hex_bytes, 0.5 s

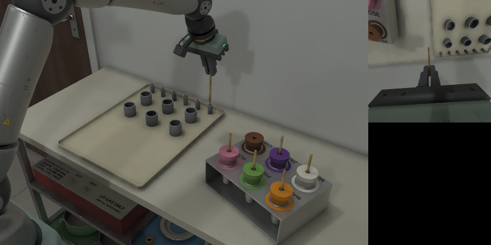R 65 500 965, 20 94 29, -82 -1 58, 4. Base. Camera 735, -1 57 82, 100 2 0

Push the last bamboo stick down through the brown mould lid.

9B42336AB800800800FFF800800800
